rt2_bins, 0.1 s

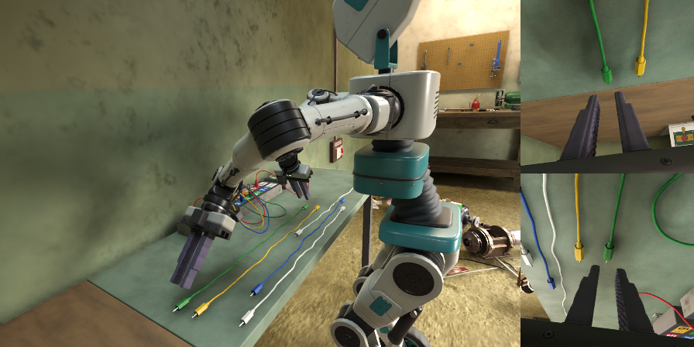R 354 -9 60, 0 -57 -82, 100 -1 0, 22. L 363 603 61, 1 70 -72, -100 1 0, 22. Base. Camera -111 942 450, 55 -79 -27, -83 -56 -7

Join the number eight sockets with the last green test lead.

0 128 128 128 127 129 127 210 128 127 127 129 128 128 210 128 128 128
